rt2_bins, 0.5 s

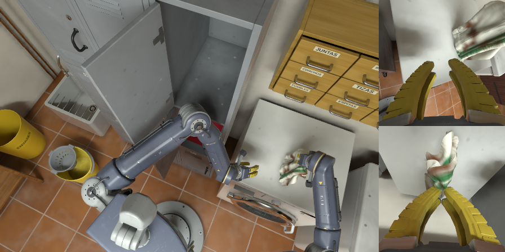R 702 -362 1070, 34 8 -94, -32 95 -4, 2. L 561 -190 962, 62 -38 -69, 9 -84 54, 32. Camera 132 -128 2229, 31 25 -92, 60 -80 -1

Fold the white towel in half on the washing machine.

0 125 138 163 126 127 132 255 128 128 128 128 128 128 186
